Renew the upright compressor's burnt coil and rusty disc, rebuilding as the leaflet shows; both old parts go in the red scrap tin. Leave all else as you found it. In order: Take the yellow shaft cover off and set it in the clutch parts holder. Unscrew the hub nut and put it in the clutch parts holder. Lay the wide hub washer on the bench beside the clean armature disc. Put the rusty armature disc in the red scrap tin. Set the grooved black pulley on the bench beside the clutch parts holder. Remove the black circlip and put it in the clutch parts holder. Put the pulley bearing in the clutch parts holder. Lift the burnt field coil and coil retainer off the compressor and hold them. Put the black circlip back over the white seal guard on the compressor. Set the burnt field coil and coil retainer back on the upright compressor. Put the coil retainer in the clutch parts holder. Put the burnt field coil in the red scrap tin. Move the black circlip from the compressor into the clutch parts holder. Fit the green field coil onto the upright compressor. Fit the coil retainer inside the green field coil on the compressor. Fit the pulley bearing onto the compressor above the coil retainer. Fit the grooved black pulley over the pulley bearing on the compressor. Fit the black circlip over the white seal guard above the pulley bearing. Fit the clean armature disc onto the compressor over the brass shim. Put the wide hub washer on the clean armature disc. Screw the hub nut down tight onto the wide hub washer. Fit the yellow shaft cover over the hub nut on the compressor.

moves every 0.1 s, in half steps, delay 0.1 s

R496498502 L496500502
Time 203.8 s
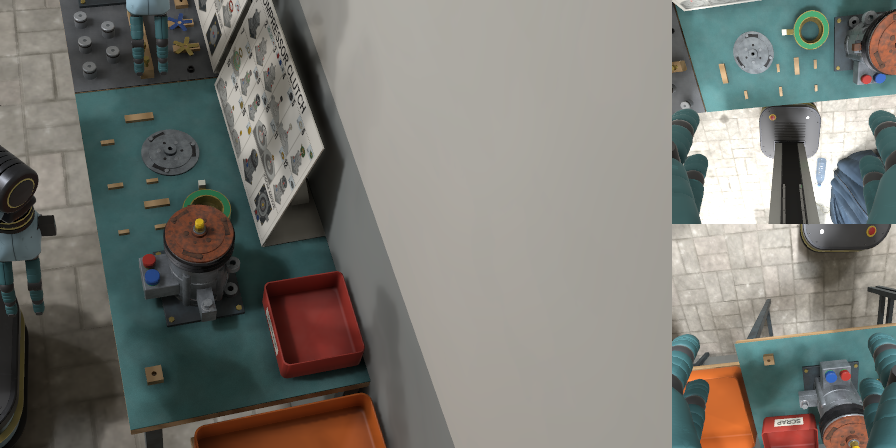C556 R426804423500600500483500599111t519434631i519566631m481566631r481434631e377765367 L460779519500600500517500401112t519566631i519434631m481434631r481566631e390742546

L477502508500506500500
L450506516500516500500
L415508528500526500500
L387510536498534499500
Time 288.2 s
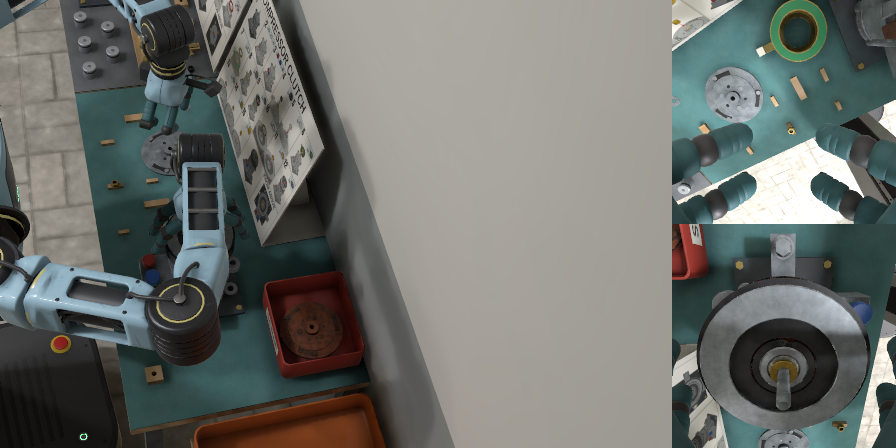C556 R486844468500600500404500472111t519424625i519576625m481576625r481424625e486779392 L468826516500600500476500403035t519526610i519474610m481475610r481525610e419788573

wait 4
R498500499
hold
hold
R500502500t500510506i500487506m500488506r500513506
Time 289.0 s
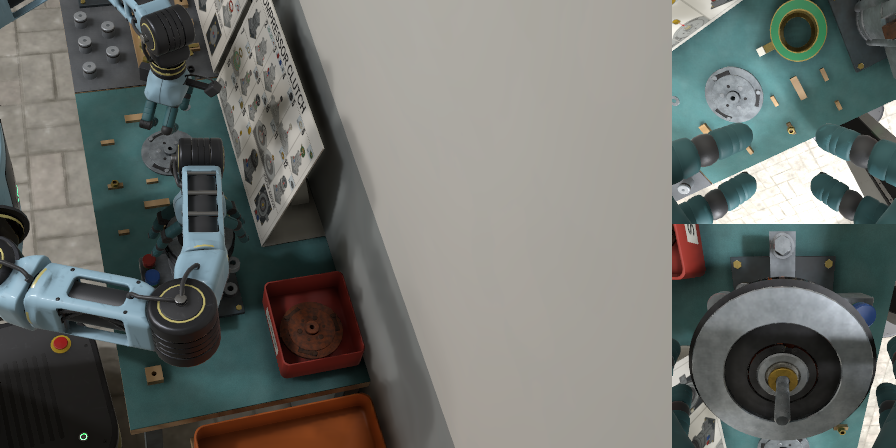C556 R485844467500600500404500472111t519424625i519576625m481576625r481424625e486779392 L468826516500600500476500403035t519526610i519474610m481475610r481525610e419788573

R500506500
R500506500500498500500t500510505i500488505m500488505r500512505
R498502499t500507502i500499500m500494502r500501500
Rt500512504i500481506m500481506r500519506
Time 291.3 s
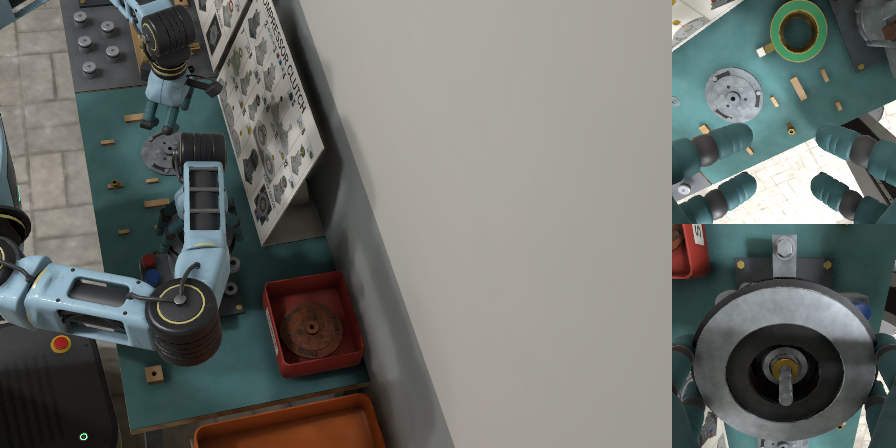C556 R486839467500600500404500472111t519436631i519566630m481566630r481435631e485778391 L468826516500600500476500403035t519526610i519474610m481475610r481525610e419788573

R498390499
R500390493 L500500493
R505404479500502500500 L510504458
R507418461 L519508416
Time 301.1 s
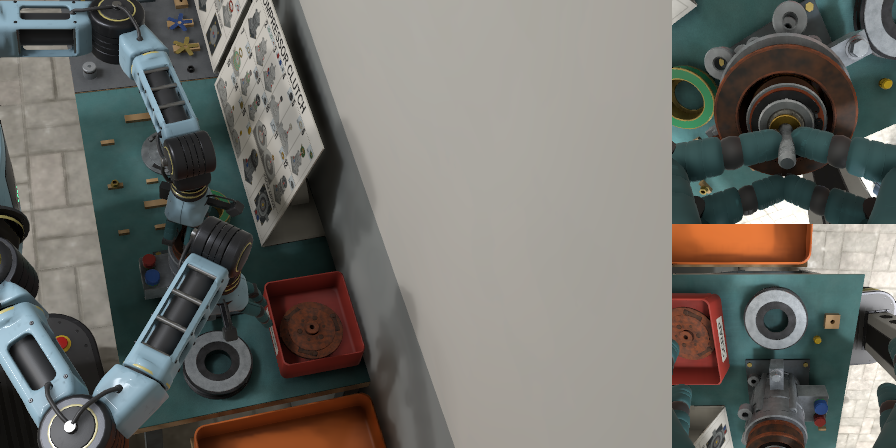C556 R496826417500600500404500472111t519424625i519577625m481576625r481423625e459785352 L481844469500600500476500403002t519510605i519492603m481496610r481505610e443793536

Li500509494m500521482r500479481
L497494500t500493496m500521481
Lr500478479
Li500510493m500521479
Lt500492494
L498496499i500511492
hold
L498494499
hold
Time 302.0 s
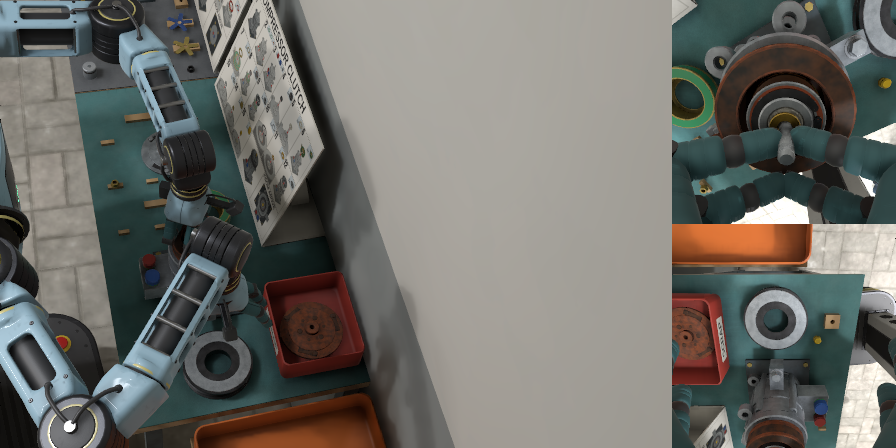C556 R496826417500600500404500472111t519424625i519577625m481576625r481423625e459785352 L481844469500600500476500403001t519510607i519492604m481496611r481505611e444793536

hold
L498494499
Li500511490
L498492499
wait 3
Lt500496497i500506495m500512491r500487490
Lt500501500i500500499m500501500r500501500
Lt500502500i500498500m500498500r500502500
Lt500504500i500496500m500496499r500504499
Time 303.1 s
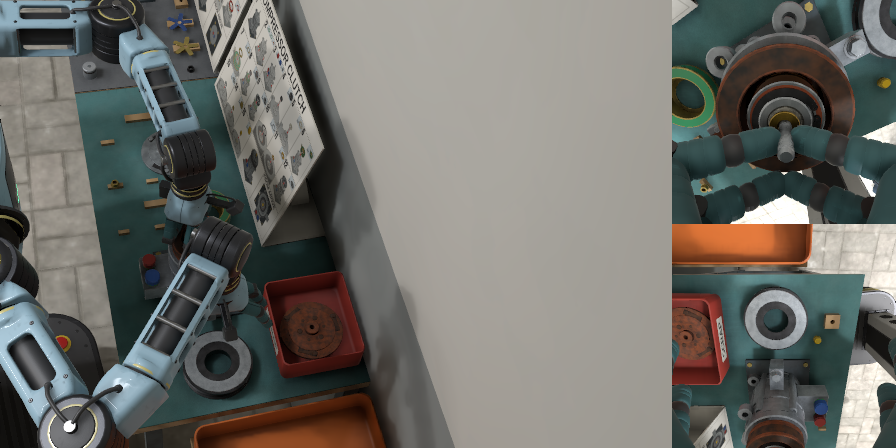C556 R496826417500600500404500472111t519424625i519577625m481576625r481423625e459785352 L481843469499600500476500403004t519511607i519491605m481495612r481507612e444793535

L497496500t500511500i500490501m500485498r500514498
Lt500515504i500482505m500480499r500519499
Lt500511502i500485505m500483499r500516499
Li500492503r500509499
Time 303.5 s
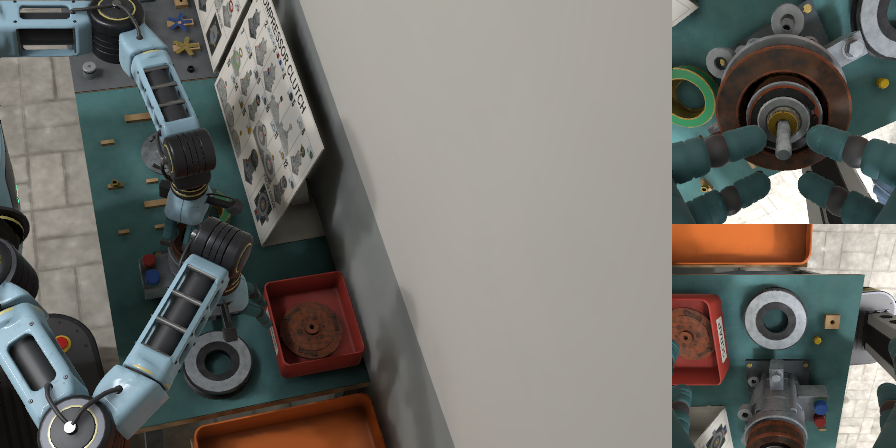C556 R497826417500600500404500472111t519424625i519577625m481576625r481423625e459784352 L481843469500600500476500403028t519523609i519479608m481480611r481520611e444792535

Lt500501500m500496499
hold
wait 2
L499508502
L499516502
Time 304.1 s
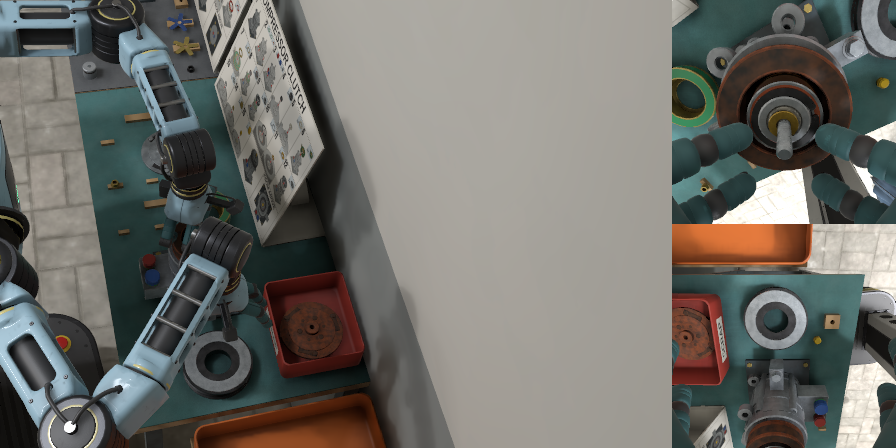C556 R496826417500600500404500472111t519424625i519577625m481576625r481423625e459785352 L481843469500600500476500403035t519525610i519474610m481474610r481526610e444792535

L499518502
L497514500
L496508502
hold
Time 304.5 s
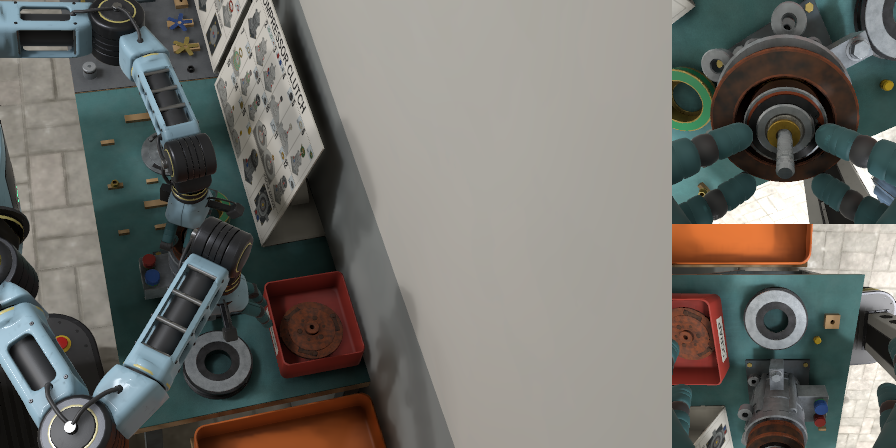C556 R497826417500600500404500472111t519424625i519577625m481576625r481423625e459785352 L481846469500600500476500403035t519525610i519474610m481474610r481526610e444793535

hold
hold
Lt500495500m500504499r500496499
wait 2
Lt500500499m500505500r500494500
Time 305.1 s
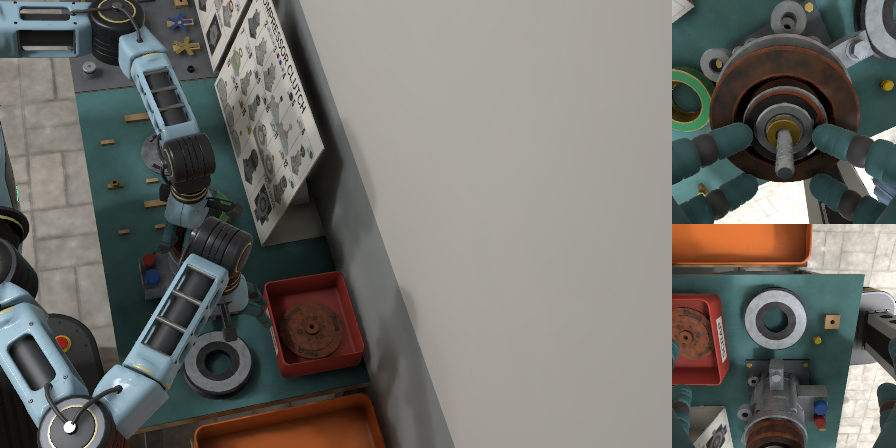C556 R496826417500600500404500472111t519424625i519577625m481576625r481423625e459784352 L481846469500600500476500403033t519523610i519474610m481476609r481524610e443794536

Lt500500499m500505500r500494499
Lm500505500
Lm500505500r500495500
Lm500505500r500495500
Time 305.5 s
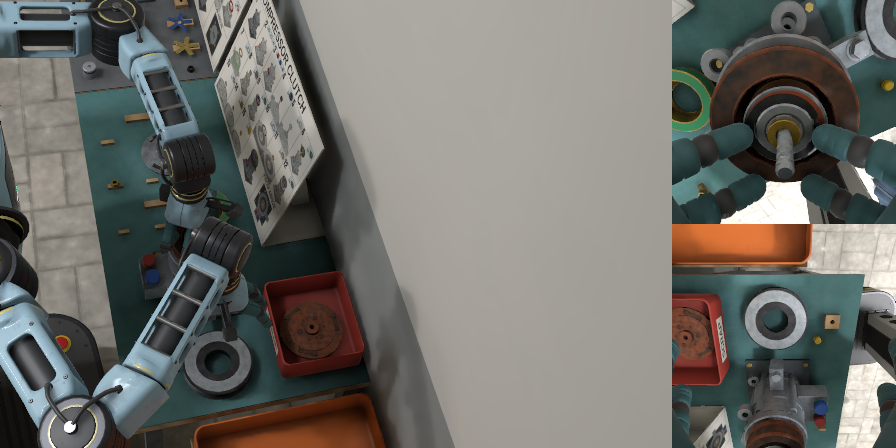C556 R496826417500600500404500472111t519424625i519577625m481576625r481423625e459784352 L481846469500600500476500403033t519524609i519475610m481482609r481518609e443794536

Lm500505500r500495500
Lm500505500r500495500
Lm500505500r500495500
Lm500505500r500495500
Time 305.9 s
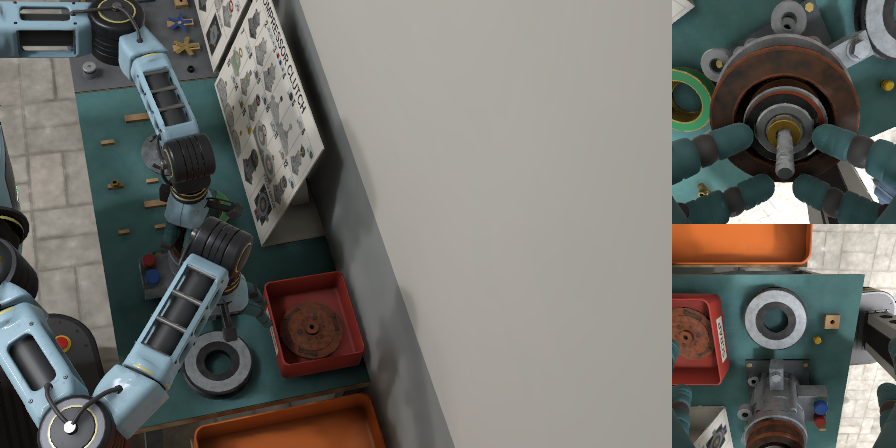C556 R496826417500600500404500472111t519424625i519577625m481576625r481423625e459784352 L481846469500600500476500403033t519524609i519475610m481488609r481512609e443794536

Lm500505500r500495500
Lm500505500r500495500
Li500501500m500501500r500499500
Lt500497498i500505498m500503497r500497497
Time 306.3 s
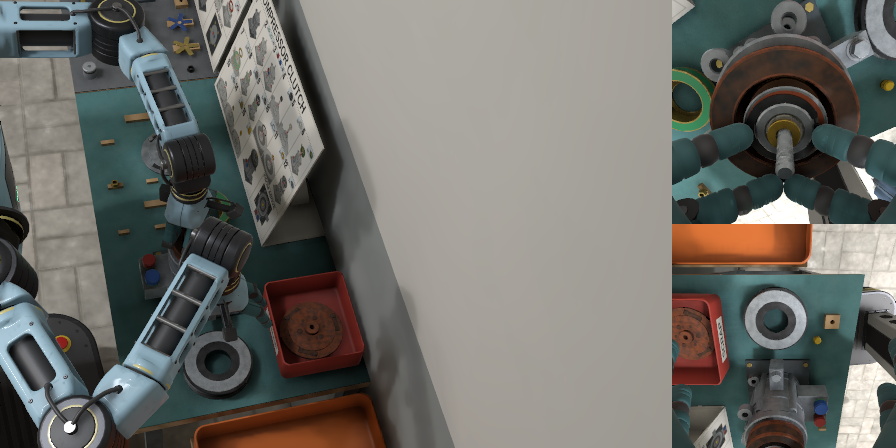C556 R496826417500600500404500472111t519424625i519577625m481576625r481423625e459784352 L481846469500600500476500403033t519524609i519475610m481493609r481507609e443794536

hold
Lt500496498m500503497r500497497
Li500505498m500503498r500497498
Lt500495498i500506498m500504498r500496498
Li500507497m500504497r500496497
hold
L499498502t500494497i500508496m500505496r500495496
L499496502
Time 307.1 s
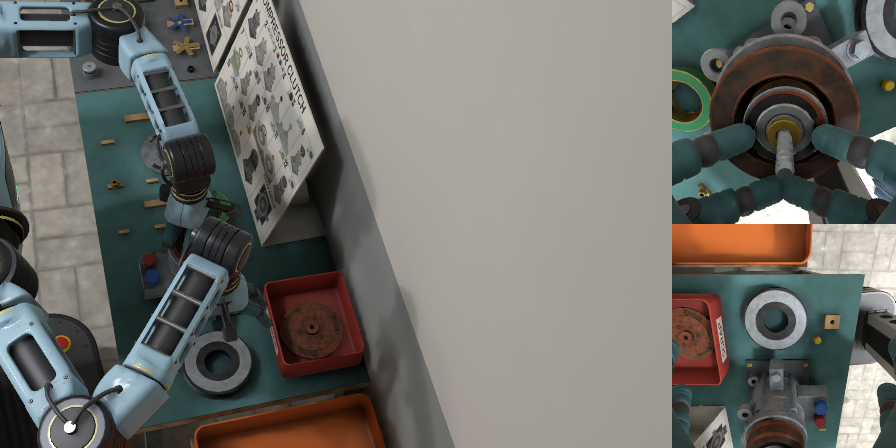C556 R496826417500600500404500472111t519424625i519577625m481576625r481423625e459784352 L481846469500600500476500403032t519523609i519476609m481494608r481506607e443794535

L499494502t500493497i500510496m500506496r500494496
L497492500
L496494502t500492496i500511495m500507495r500493495
L498494503
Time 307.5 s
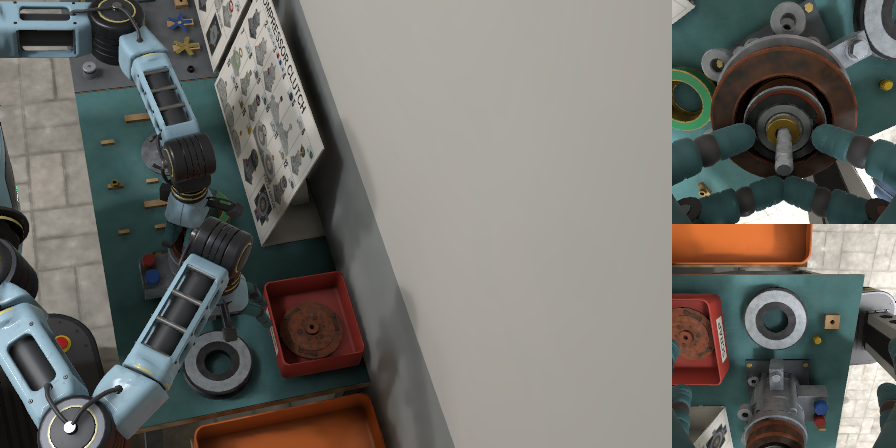C556 R496826417500600500404500472111t519424625i519577625m481576625r481423625e459784352 L481845469500600500476500403031t519523609i519476609m481494607r481506607e444793535

Lt500491495i500513493m500508494r500492494
L497496500
L497496500t500491495i500514491m500509493r500491493
hold
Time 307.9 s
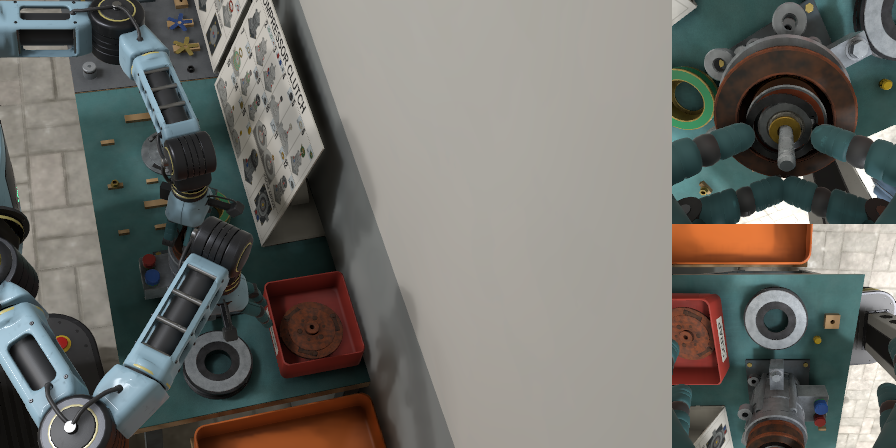C556 R496826417500600500404500472111t519424625i519577625m481576625r481423625e459784352 L481844469500600500476500403031t519523609i519475610m481494607r481505607e444793535

Lt500490494i500516490m500510492r500490492
hold
L496498502t500489494i500517489m500511491r500489491
L496496502
Lt500488493i500518488m500512490r500488490
hold
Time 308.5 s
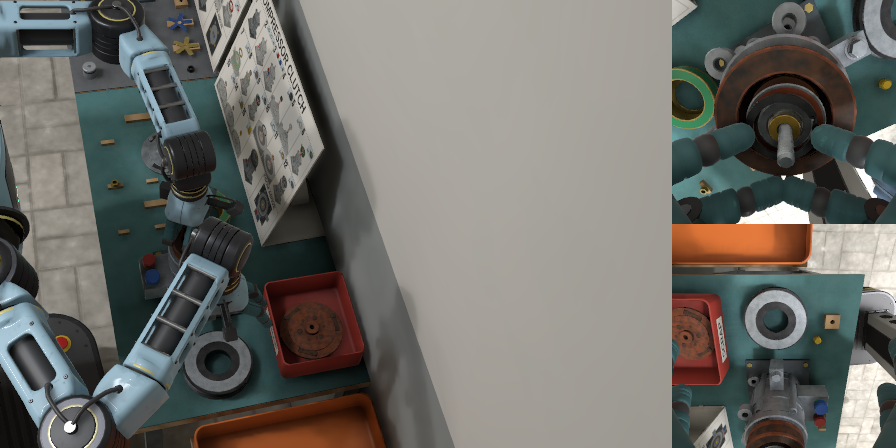C556 R496826417500600500404500472111t519424625i519577625m481576625r481423625e459784352 L481844469500600500476500403031t519523609i519475610m481495607r481505607e444793536

L497498500i500519487m500513489r500488489
Lt500487492i500520486m500513488r500487488
hold
L497496500i500521485m500514488
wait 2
L499496502
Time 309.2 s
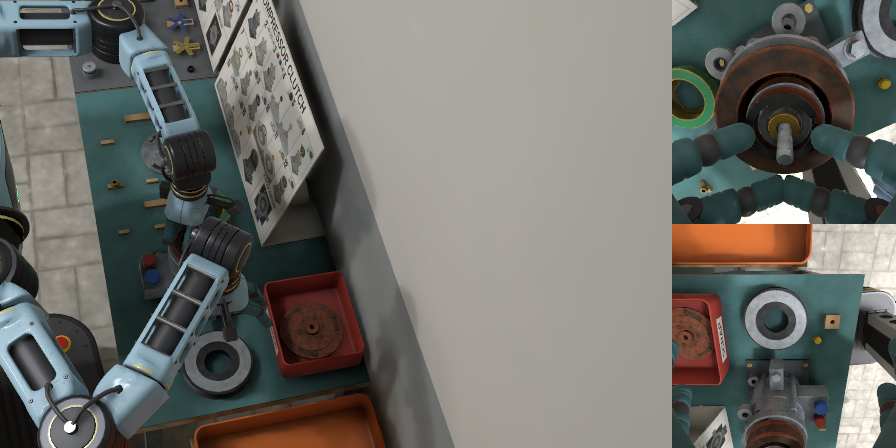C556 R496826417500600500404500472111t519424625i519577625m481576625r481423625e459785352 L481843469500600500476500403031t519523609i519475610m481495607r481505607e444793535

L499494502
hold
hold
hold
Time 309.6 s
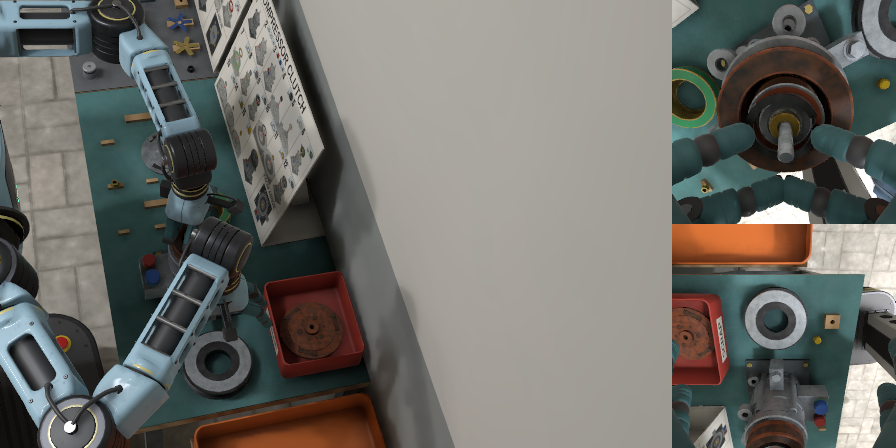C556 R496826417500600500404500472111t519424625i519577625m481576625r481423625e459785352 L481843469500600500476500403031t519523609i519475610m481495607r481505607e444792535

L496470502t500487493i500520486m500512489r500487489
L496440502t500489494i500518488m500511491r500489491
L493416503t500490495i500516489m500510492r500490492
L490412508500498500500t500491495i500515490m500509493r500491493
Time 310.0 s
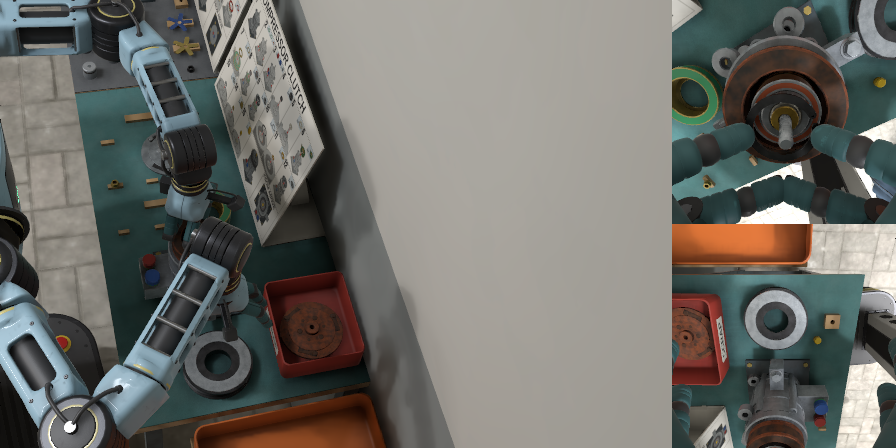C556 R497826417500600500404500472111t519424625i519577625m481576625r481423625e459784352 L481838469500600500476500403031t519523609i519475610m481495607r481505607e444790535

L477428518500492500500t500491496i500514491m500508494r500492494
L462456534500486500500t500492496e487470540
L446500550500478500500i500513492m500507494r500493494e478478563
L433540561502474501500
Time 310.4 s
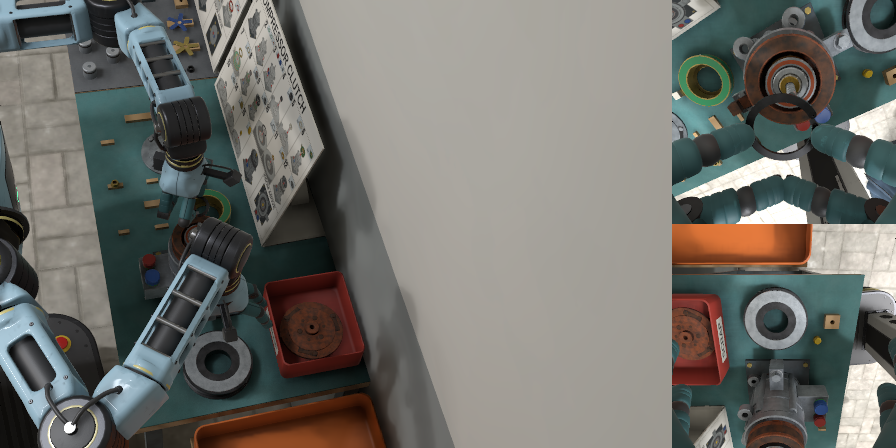C556 R497826417500600500404500472111t519424625i519577625m481576625r481423625e459785352 L478826471500600500480500402031t519523609i519475610m481495608r481505608e443784539

L427568566500472503500
L427584566500472503500
L429592563500474503500t500493497r500493495
L432596560500474503500m500507495
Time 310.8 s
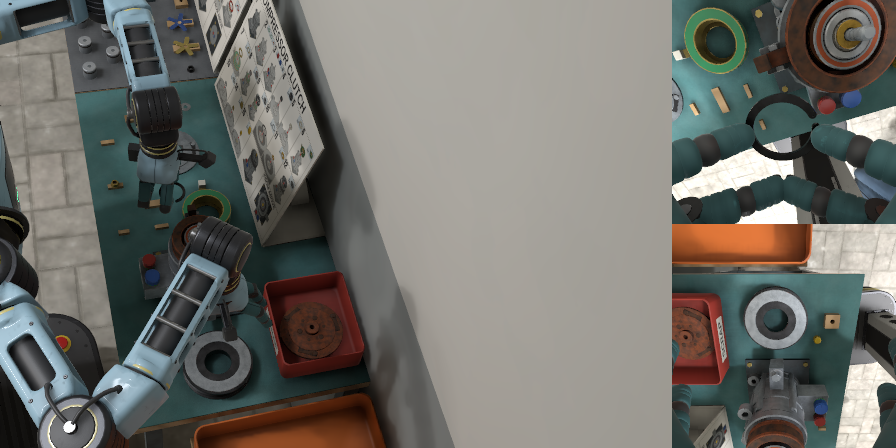C556 R496826417500600500404500472111t519424625i519577625m481576625r481423625e459785352 L467835482501600500496500400031t519523609i519475610m481495608r481505608e437786552

L432596560500474503500
L432596560500474500500e446556560
L434596559500476500500e441558556
L436596557500476500500
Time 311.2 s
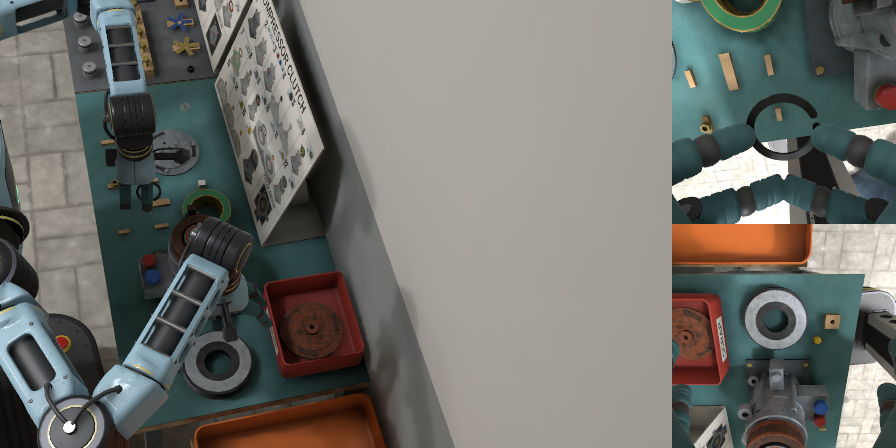C556 R497826417500600500404500472111t519424625i519577625m481576625r481423625e459785352 L454854493500600500514500401031t519523609i519476609m481495608r481505608e426797567

L443596550502478501500i500511493
L451598542502482501500
L469596527500488500500
L481590516500494500500
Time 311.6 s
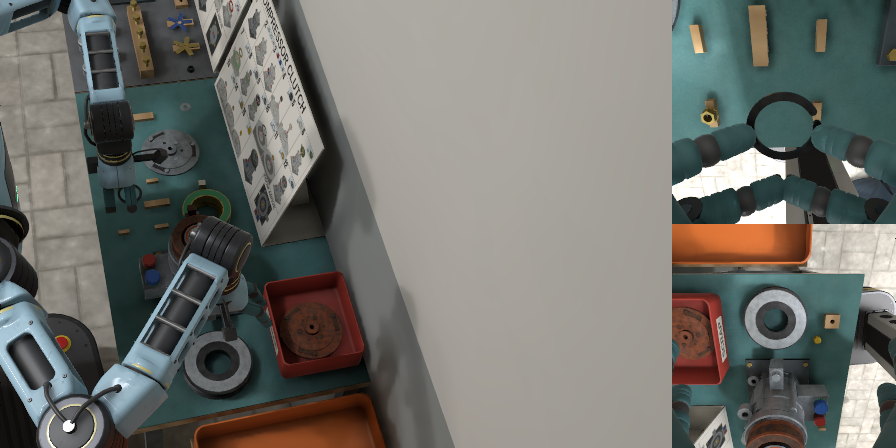C556 R496826417500600500404500472111t519424625i519577625m481576625r481423625e459785352 L444872502500600500526500403031t519523609i519476609m481495608r481505608e417805572

L491578509
L495562504
L497538500
hold
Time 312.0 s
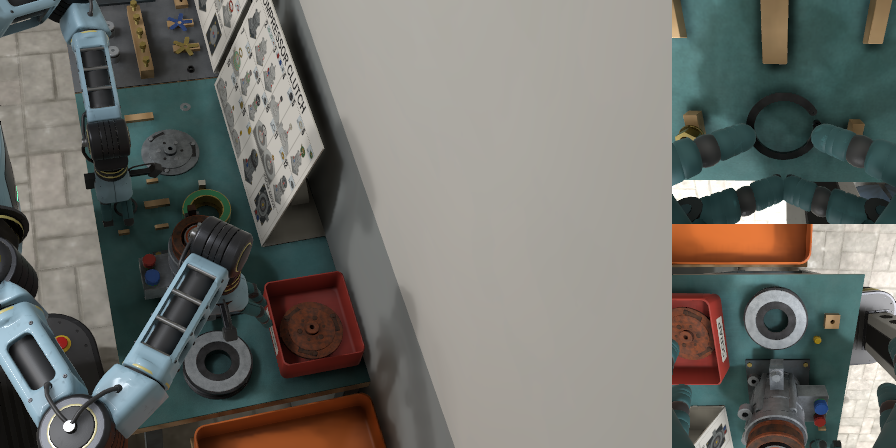C556 R497826417500600500404500472111t519424625i519577625m481576625r481423625e459785352 L443885503499600500528500404031t519523609i519476609m481495608r481505608e415811571

L497504500
hold
hold
L499502502t500494497i500508496m500505496r500495496
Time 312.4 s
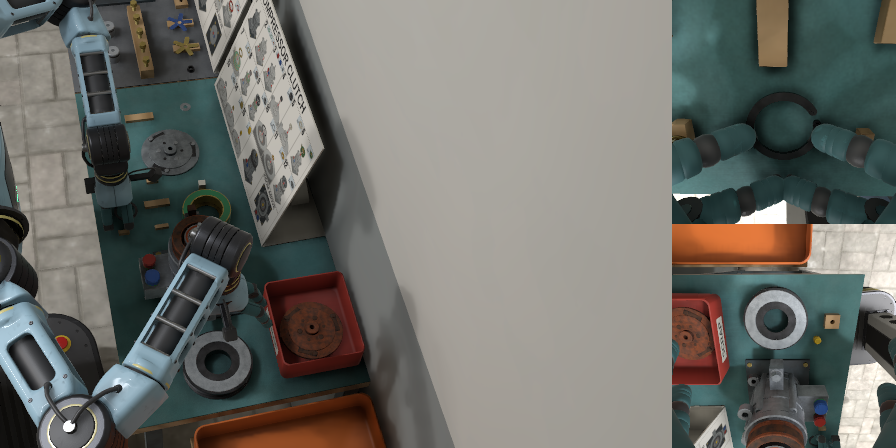C556 R496826417500600500404500472111t519424625i519577625m481576625r481423625e459785352 L443886503500600500528500404031t519523609i519476609m481495608r481505608e415811571

L499504502500498500500t500498499i500503499m500502499r500498499
Lt500501500i500499500m500499500r500501500
L498496499500500500500t500503501i500498501m500497500r500503500
L500472497500502500500t500504502i500497502m500495499r500505499
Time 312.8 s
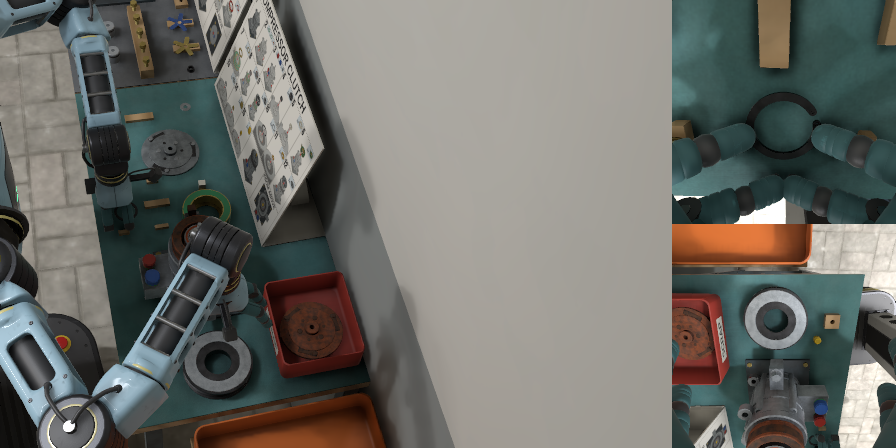C556 R496826417500600500404500472111t519424625i519577625m481576625r481423625e459785352 L443887503500600500529500404032t519523609i519476609m481493608r481507608e415811571

L503444495500504500500t500510508i500490508m500481503r500520503
L515420486500506500500t500503503i500496504m500481504
L527410475500510500500t500500499i500499500
L544404462500516500500t500497497i500503497
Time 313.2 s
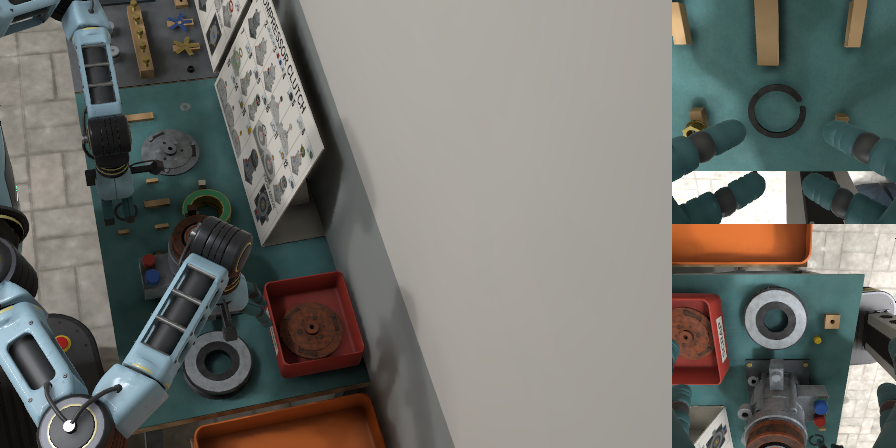C556 R496826417500600500404500472111t519424625i519577625m481576625r481423625e459785352 L445877502500600500526500403045t519530614i519469614m481478611r481523611e416808572

L555402453500520500500r500503501
L561400447500522500500i500501499
L562400446500522500500e559452446
L561400445500524500500e555446446
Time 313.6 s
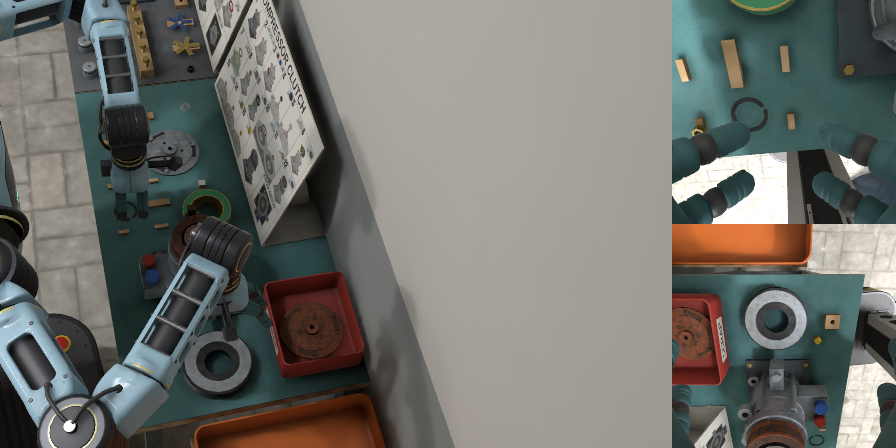C556 R497826417500600500404500472111t519424625i519577625m481576625r481423625e459785352 L456858492500600500513500401039t519528612i519473612m481473612r481527612e428799563

L561400445500524500500e550450442
L563402444498524499500e545452439
Re499494502 L564406443498524499500
L568416440498526499500
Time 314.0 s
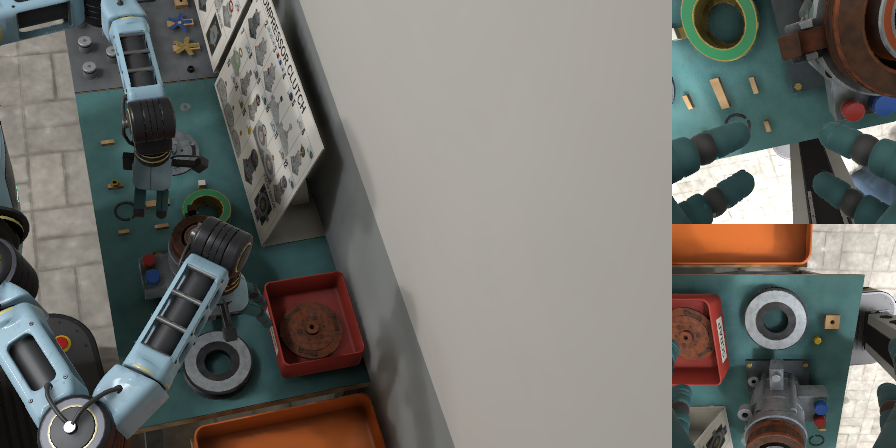C556 R496826417500600500404500472111t519424625i519577625m481576625r481423625e459785352 L466842484500600500500500400039t519528612i519473612m481473612r481527612e435792555

L570428439500526500500
L570460439498526499500
L566496444500524497500
L553536456500518497500
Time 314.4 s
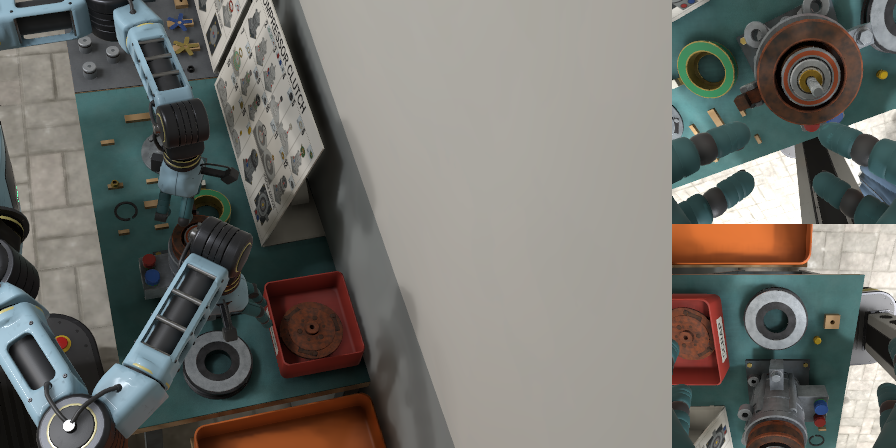C556 R496826417500600500404500472111t519424625i519577625m481576625r481423625e459784352 L479831473499600500484500401039t519528612i519473612m481473612r481527612e442785541

L535562471500512497500
L518570485
L508562496498504496500
L500542500
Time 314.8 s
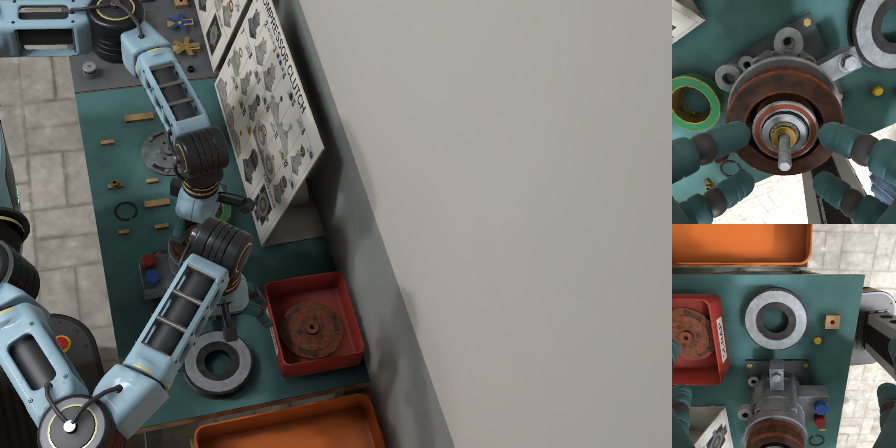C556 R497826417500600500404500472111t519424625i519577625m481576625r481423625e459784352 L485841468499600500477500403039t519528612i519473612m481473612r481527612e444788532

hold
hold
hold
hold
Rt500511506i500487506m500487506r500514506 L499508502t500497498i500503498m500502498r500498498
